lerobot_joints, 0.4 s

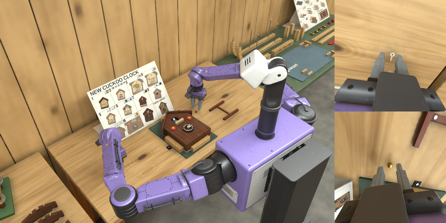R joints 103 19 59 62 88 87 -110, 626 -151 893, 0 0 -100, -86 -50 0, 29. L joints 69 75 109 98 -61 -108 -114, 488 416 891, 0 0 -100, -15 99 0, 27. Torso joints 722. Base. Camera -460 726 2031, 65 -41 -64, -57 -82 -5
{"right_j1.pos": 103.0, "right_j2.pos": 19.5, "right_j3.pos": 59.2, "right_j4.pos": 62.3, "right_j5.pos": 88.3, "right_j6.pos": 87.4, "right_j7.pos": -109.8, "right_grip.pos": 31, "left_j1.pos": 68.5, "left_j2.pos": 74.9, "left_j3.pos": 108.8, "left_j4.pos": 98.4, "left_j5.pos": -61.0, "left_j6.pos": -107.9, "left_j7.pos": -114.3, "left_grip.pos": 29, "t1.pos": 722.3, "forward.pos": 0.0, "left.pos": 0.0, "turn_left.pos": 0.0}

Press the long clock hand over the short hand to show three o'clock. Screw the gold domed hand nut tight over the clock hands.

{"right_j1.pos": 102.6, "right_j2.pos": 19.3, "right_j3.pos": 59.2, "right_j4.pos": 62.2, "right_j5.pos": 88.2, "right_j6.pos": 87.0, "right_j7.pos": -109.7, "right_grip.pos": 31, "left_j1.pos": 68.0, "left_j2.pos": 75.2, "left_j3.pos": 108.6, "left_j4.pos": 97.9, "left_j5.pos": -61.8, "left_j6.pos": -106.8, "left_j7.pos": -115.7, "left_grip.pos": 29, "t1.pos": 722.1, "forward.pos": -0.1, "left.pos": 0.0, "turn_left.pos": 0.0}
